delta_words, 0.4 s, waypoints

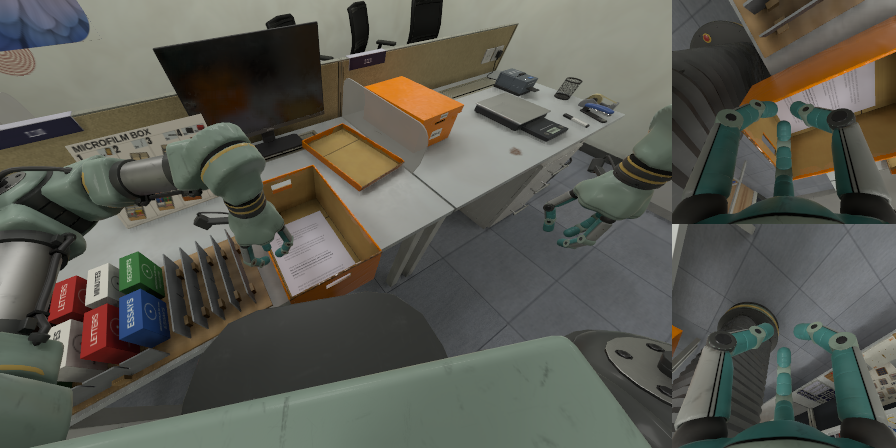R 488 395 281, -1 100 -2, 64 -1 -77, 27, tips 0 -22 147, 19 11 147, -19 11 147. L -143 420 248, 0 100 0, -56 0 83, 18, tips 0 17 147, 15 -9 146, -15 -9 147. Base. Head -10 52. Camera 625, 0 79 61, 100 0 0

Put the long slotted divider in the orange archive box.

R right 0 open 1t500500500i500500500m500500500 L left 167 down 4 away 8 cw 1t500500500i500500500m500500500 B500500500
